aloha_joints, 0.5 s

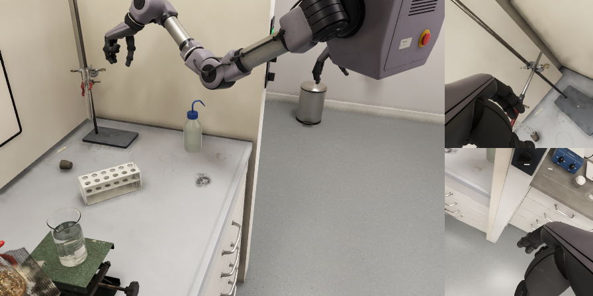R joints -52 141 140 32 -23 88, 319 -246 272, -42 -17 -89, 76 47 -44, 96, tips 15 -12 123, 26 105 124, 5 106 125, -16 106 122, -40 102 103. L joints 46 21 76 -6 -89 15, 630 511 381, -7 16 -98, -86 -52 -2, 42, tips 15 -19 125, 23 -76 125, 5 -76 125, -11 -40 66, -27 -38 60. Torso joints 695. Base. Camera -573 983 822, 67 -52 -53, -59 -80 3
[0.797, 0.361, 1.318, -0.105, -1.557, 0.267, 0.44, 0.015, -0.019, 0.125, 0.023, -0.076, 0.125, 0.005, -0.076, 0.125, -0.011, -0.040, 0.066, -0.027, -0.038, 0.060, -0.902, 2.453, 2.445, 0.553, -0.408, 1.536, 1.00, 0.015, -0.012, 0.123, 0.026, 0.105, 0.124, 0.005, 0.106, 0.125, -0.016, 0.106, 0.122, -0.040, 0.102, 0.103, 0.695, 0.000, 0.000, 0.000]

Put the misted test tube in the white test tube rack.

[0.993, 0.519, 1.005, 0.004, -1.444, 0.300, 0.44, 0.015, -0.018, 0.125, 0.023, -0.076, 0.126, 0.005, -0.075, 0.126, -0.011, -0.040, 0.065, -0.027, -0.038, 0.060, -0.901, 2.454, 2.445, 0.559, -0.408, 1.531, 1.00, 0.015, -0.012, 0.123, 0.026, 0.105, 0.124, 0.005, 0.106, 0.125, -0.016, 0.106, 0.122, -0.040, 0.102, 0.103, 0.695, 0.000, 0.000, 0.000]
